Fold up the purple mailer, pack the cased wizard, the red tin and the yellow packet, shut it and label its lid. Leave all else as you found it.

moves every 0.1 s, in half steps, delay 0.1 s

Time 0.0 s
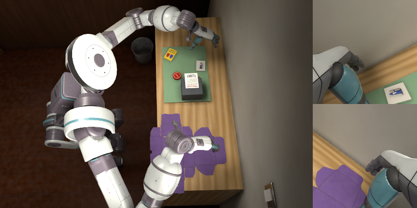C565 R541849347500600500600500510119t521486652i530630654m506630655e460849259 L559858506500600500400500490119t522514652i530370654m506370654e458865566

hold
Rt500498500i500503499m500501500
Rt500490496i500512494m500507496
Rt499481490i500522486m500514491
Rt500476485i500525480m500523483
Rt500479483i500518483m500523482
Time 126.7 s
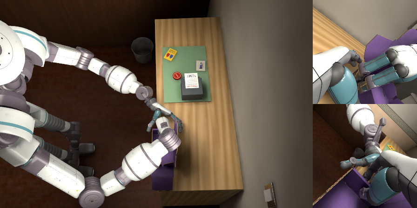C565 R497884383508600506478496597004t523549652i530576653m506570654e411851297 L498884383497523403400495501119t521528643i530356644m506355645e376869496

R500518500 L497504496500498500500t500497503i500503503m500504504
R500520500t497513495m501492497 L497504496i500502502m500504503
L500502498500498500500t500498501i500503502m500503502
R500520500t501516494i500495499 Li500503501m500501500
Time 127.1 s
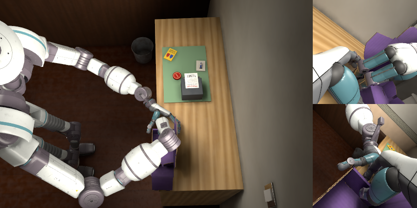C565 R497884383509599506478496597004t522549652i530576652m506569654e411851297 L497885382499523403400495500119t521524646i530360647m506359648e375870496

Lt500493502i500506503m500503501
Lt500501500i500502502m500502502
Lt500498502i500504503m500505504
Lt500496503i500506504m500508505
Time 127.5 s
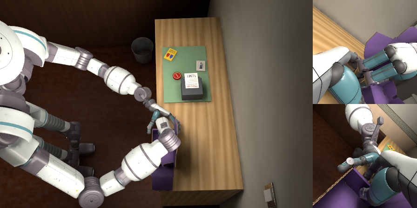C565 R497884383509599506478496597003t523549652i530576653m506570654e411851297 L497885382499523403400495500119t521521647i530363650m506362650e375870496

Lt500491505i500509504m500510504
Lt500489505i500511503m500511502
Lt500494502i500502501m500504501
R500520500498500502500 Lt501499499m500504500
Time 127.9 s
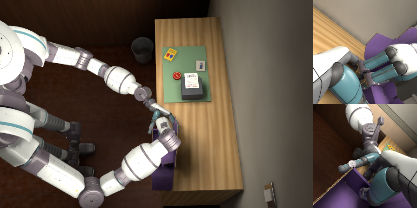C565 R497884383509599506478496597003t523549652i530576653m506569654e411851297 L498885383499523403400495500119t521519650i530369653m506374654e375870496

Lt501492503i500505502
Lt500487504i500511503m500505500
Lt500480506i500515505m500507501
Lt501476506m500508501
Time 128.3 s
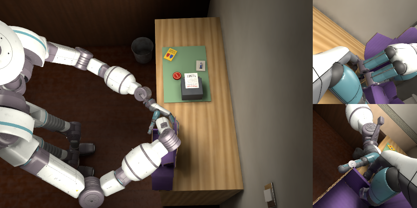C565 R497884382508599506478496597003t523549652i530576653m506570654e411851297 L497885383499523403400495500119t520518650i530371654m506374654e375870497

hold
Lt501477506i500512503
Lt502482506i500509503m500507501
Lt502487505i500505502m500505501
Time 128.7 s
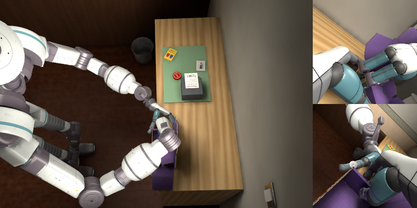C565 R497884382509599506478496597003t523549652i530576653m506569654e411851297 L497885383498523403400495500119t520518649i530371654m506373654e375870497

Lt502490504i500504501m500504500
hold
Li500507502
Lt501488503i500508502
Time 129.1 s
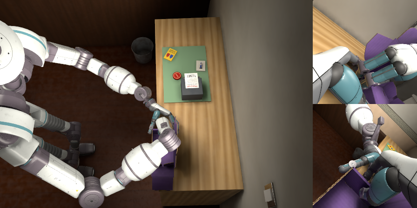C565 R497884382508599506478496597003t523549652i530576653m506570654e411851297 L498885383499523403400495499119t521518650i530369653m506374655e375870497

hold
Lt501486504i500508503m500503500
hold
Lt501485505i500509503m500504501
